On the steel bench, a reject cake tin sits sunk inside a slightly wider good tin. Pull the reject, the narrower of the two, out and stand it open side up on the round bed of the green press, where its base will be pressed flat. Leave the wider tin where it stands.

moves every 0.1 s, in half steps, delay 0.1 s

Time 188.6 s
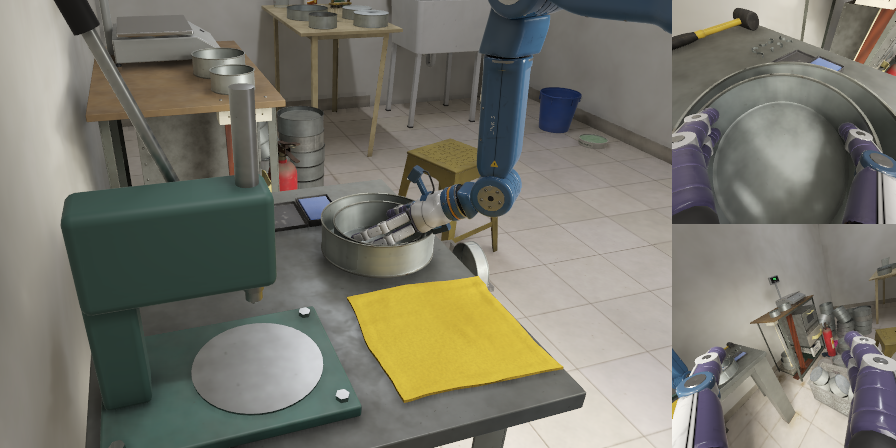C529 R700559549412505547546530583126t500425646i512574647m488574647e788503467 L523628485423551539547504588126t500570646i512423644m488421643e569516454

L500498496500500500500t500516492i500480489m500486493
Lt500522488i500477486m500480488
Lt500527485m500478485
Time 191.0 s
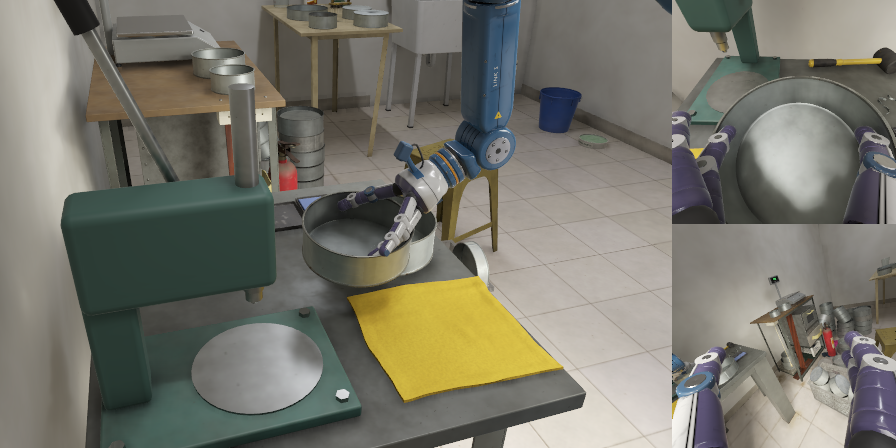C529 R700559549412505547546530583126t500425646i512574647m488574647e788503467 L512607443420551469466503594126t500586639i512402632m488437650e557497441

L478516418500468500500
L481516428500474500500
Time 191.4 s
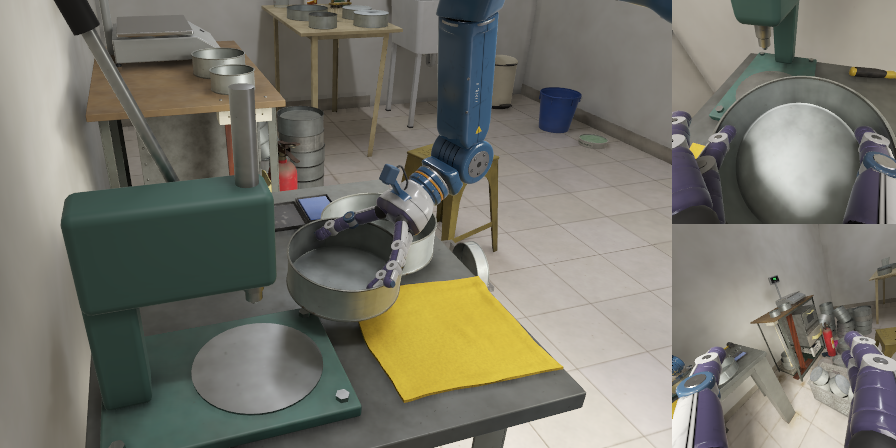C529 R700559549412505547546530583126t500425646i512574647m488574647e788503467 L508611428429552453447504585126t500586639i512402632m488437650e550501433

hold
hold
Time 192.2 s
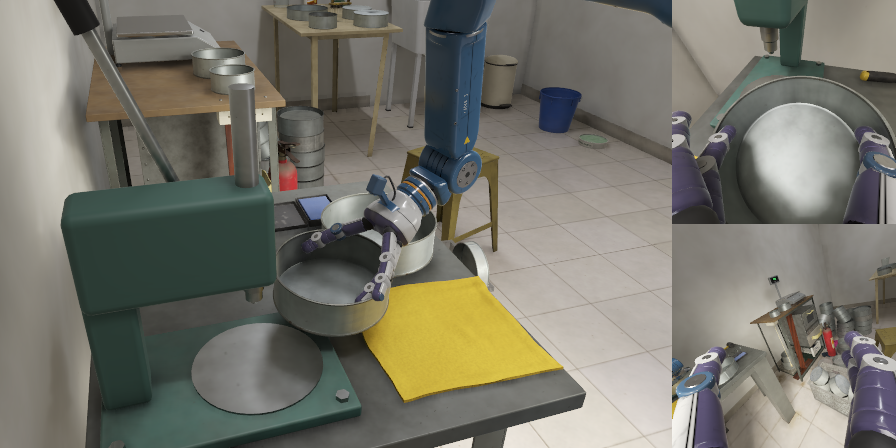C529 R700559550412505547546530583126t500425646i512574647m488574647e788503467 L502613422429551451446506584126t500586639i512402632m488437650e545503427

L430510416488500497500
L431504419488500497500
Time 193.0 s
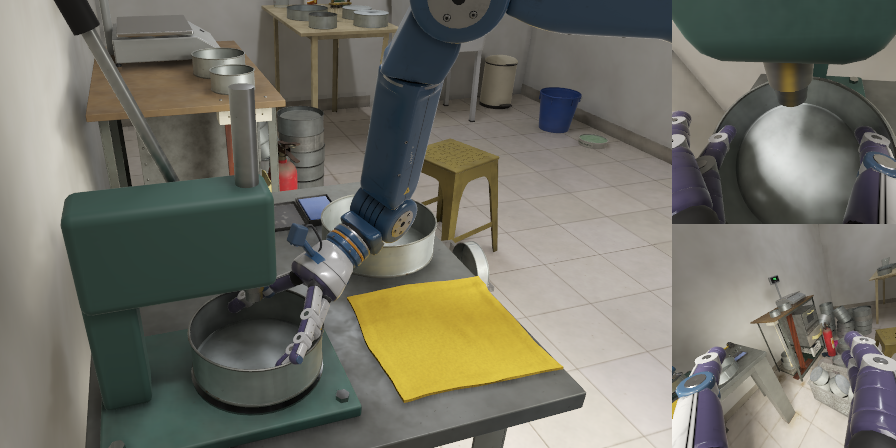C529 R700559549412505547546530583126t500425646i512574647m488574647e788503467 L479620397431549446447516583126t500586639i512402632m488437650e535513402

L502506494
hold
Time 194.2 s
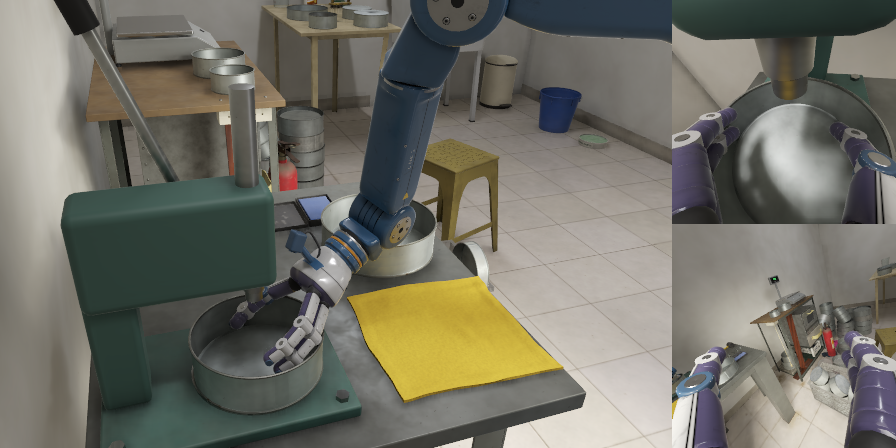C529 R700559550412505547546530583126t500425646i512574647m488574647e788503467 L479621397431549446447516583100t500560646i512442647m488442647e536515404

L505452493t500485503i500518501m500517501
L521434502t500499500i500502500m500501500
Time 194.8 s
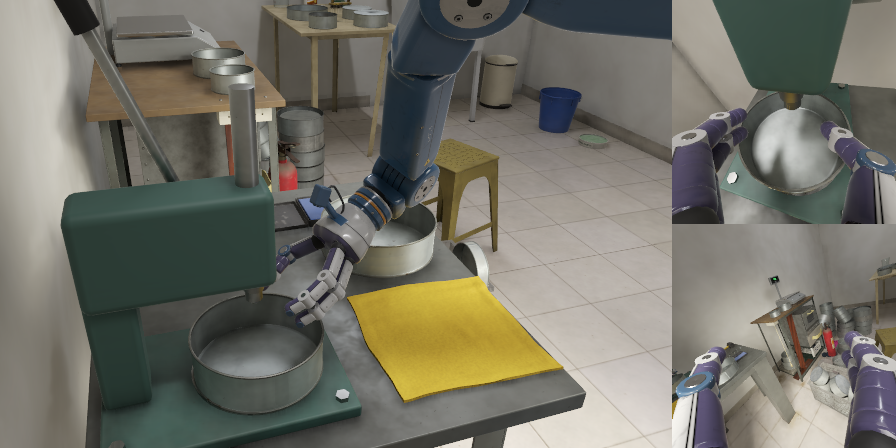C529 R700559549412505547546530583126t500425646i512574647m488574647e788503467 L488607403431550447447515583086t500552647i512449647m488448648e534509387

L577466539
L567472531
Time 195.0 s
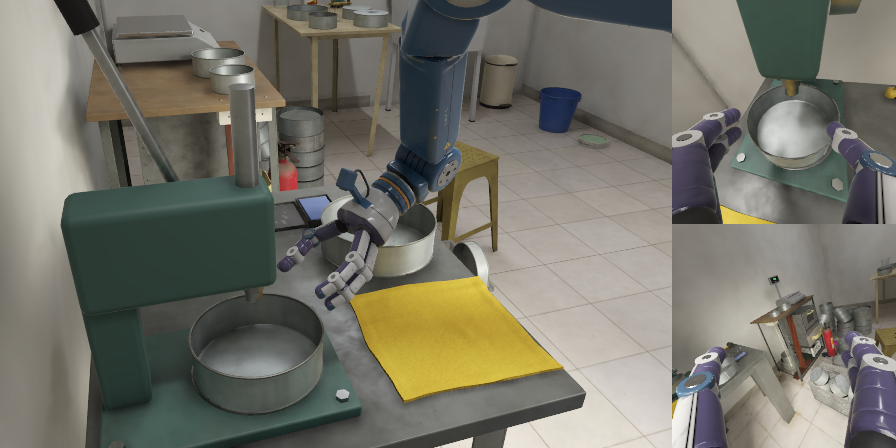C529 R700559550412505547546530583126t500425646i512574647m488574647e788503467 L498603410431549447447515583096t500557646i512444647m488443647e535503397

L556478522
L531486508
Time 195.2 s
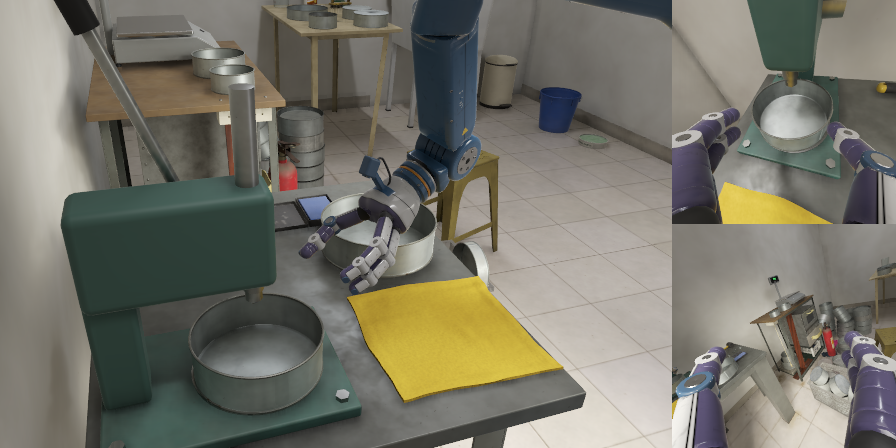C529 R700559550412505547546530583126t500425646i512574647m488574647e788503467 L503601413431549447447516583097t500557646i512444647m488443647e536501401

L510492495
hold
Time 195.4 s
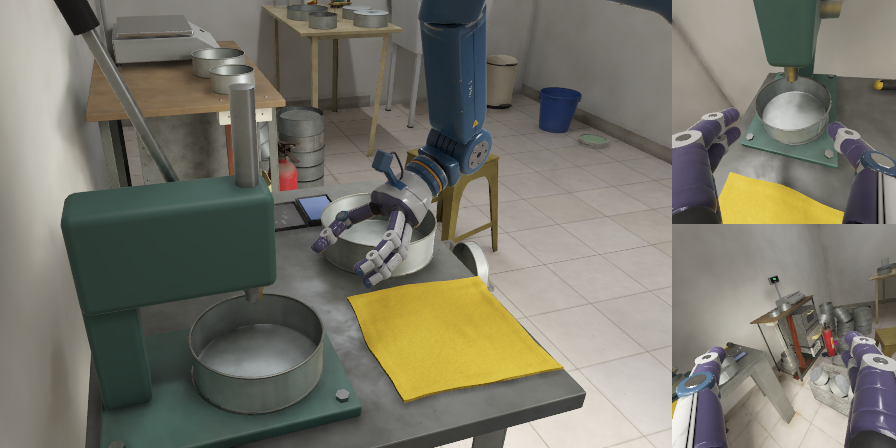C529 R700559550412505547546530583126t500425646i512574647m488574647e788503467 L506601415431549447447516583097t500558646i512444647m488443647e538499407

hold
hold
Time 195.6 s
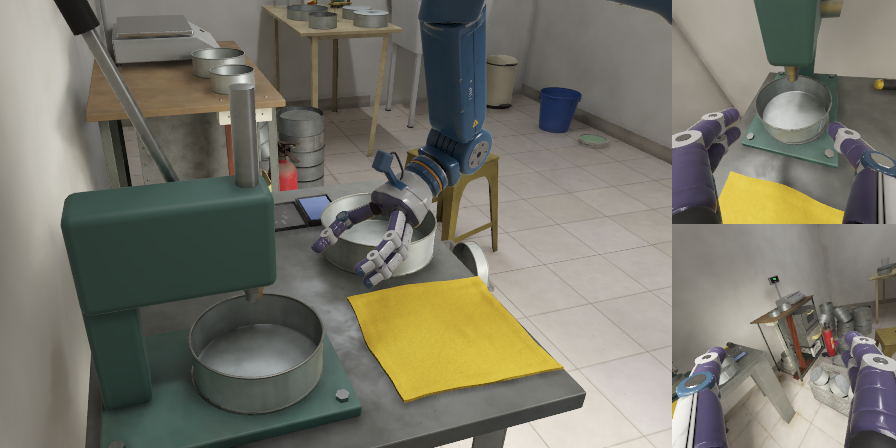C529 R700559549412505547546530583126t500425646i512574647m488574647e788503467 L506601414431549447447516583097t500558646i512444647m488443647e539499407

hold
L499492491
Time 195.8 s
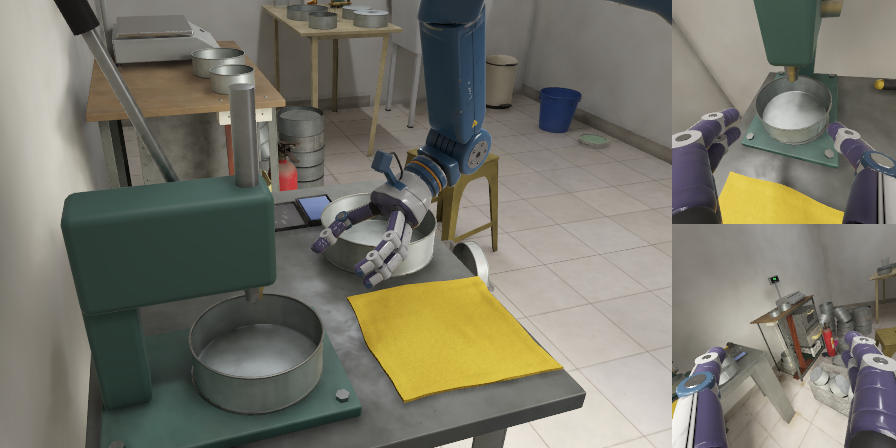C529 R700559549412505547546530583126t500425646i512574647m488574647e788503467 L506601414431549447447516583097t500558646i512444647m488443647e539499407

L500492494
hold
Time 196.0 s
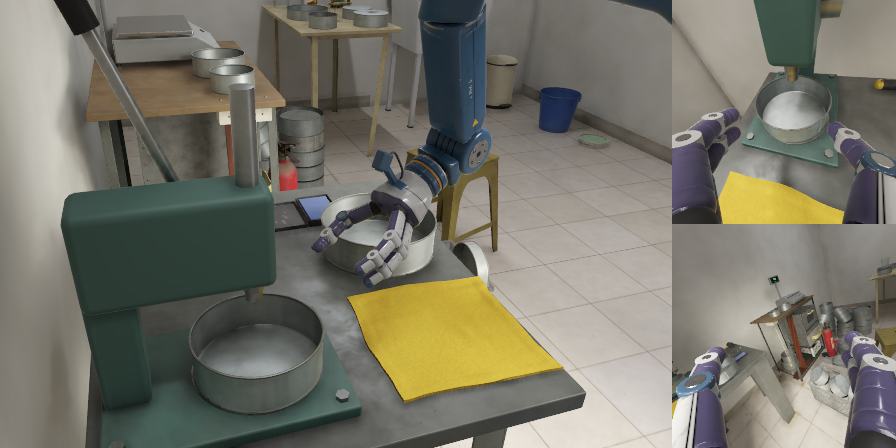C529 R700559550412505547546530583126t500425646i512574647m488574647e788503467 L506601415431549446447516583097t500558646i512444647m488443647e539498407

hold
hold
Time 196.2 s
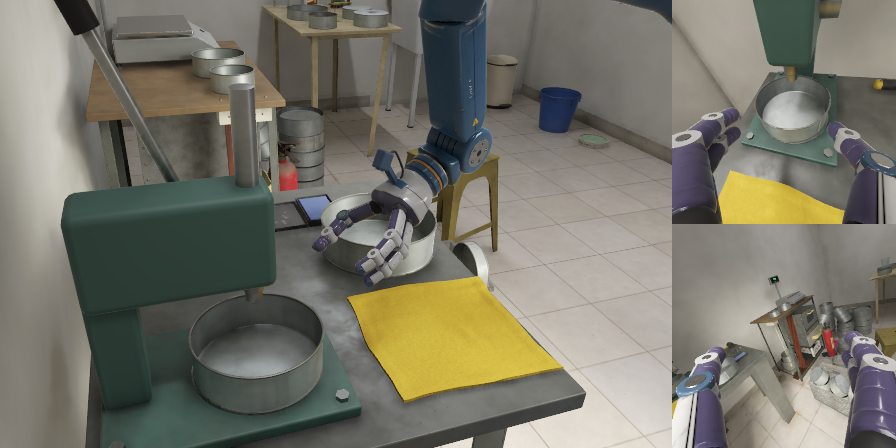C529 R700559550412505547546530583126t500425646i512574647m488574647e788503467 L506601415431549447447516583097t500558646i512444647m488443647e539498408

hold
hold
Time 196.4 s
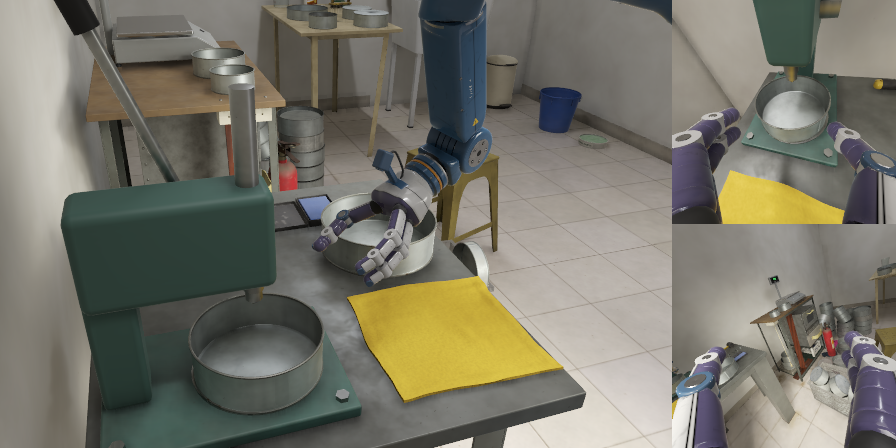C529 R700559550412505547546530583126t500425646i512574647m488574647e788503467 L506601415431549447447516583097t500558646i512444647m488443647e539498408

hold
hold
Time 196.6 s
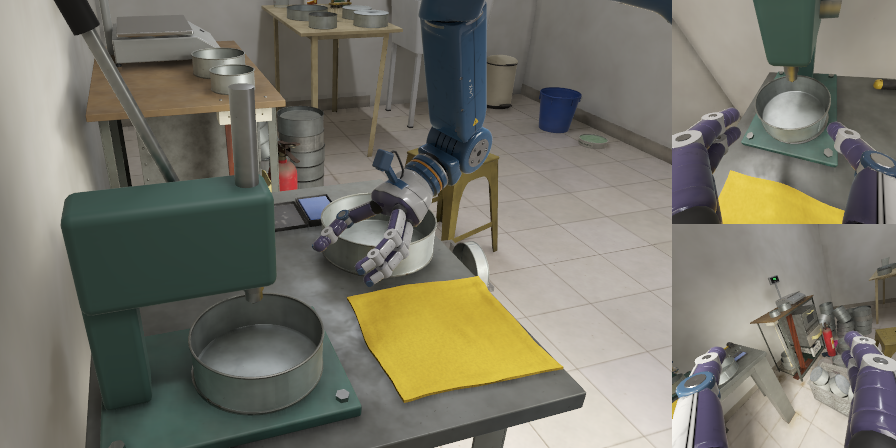C529 R700559549412505547546530583126t500425646i512574647m488574647e788503467 L506601415431549447447516583097t500558646i512444647m488443647e539498408

hold
hold
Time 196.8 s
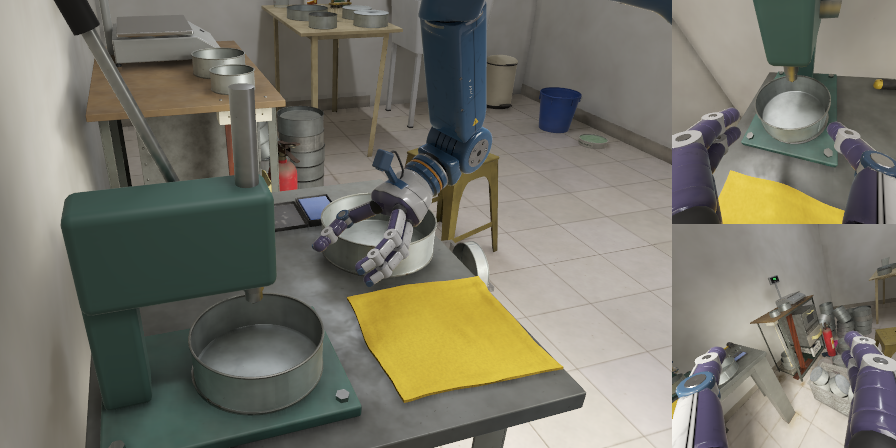C529 R700559550412505547546530583126t500425646i512574647m488574647e788503467 L506601415431549447447516583097t500558646i512444647m488443647e539498408

done
